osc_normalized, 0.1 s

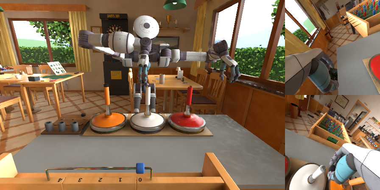R 671 -24 337, 0 0 -100, 97 -26 0, 23, tips 22 37 153, 31 78 154, 5 82 155. L 603 570 334, 0 1 -100, -94 -34 0, 50, tips 22 -23 153, 30 -93 155, 6 -94 154. Base. Camera 1563 -43 505, -96 1 -29, 1 100 1

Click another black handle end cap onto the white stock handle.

[0.015, 0.058, -0.013, 0.000, 0.000, 0.000, 0.87, 0.000, 0.000, 0.000, 0.000, 0.000, 0.000, 0.000, 0.000, 0.000, 0.000, 0.000, 0.000, 0.000, 0.000, 0.000, 0.15, 0.000, 0.000, 0.000, 0.000, 0.000, 0.000, 0.000, 0.000, 0.000, 0.000, 0.000, 0.000]
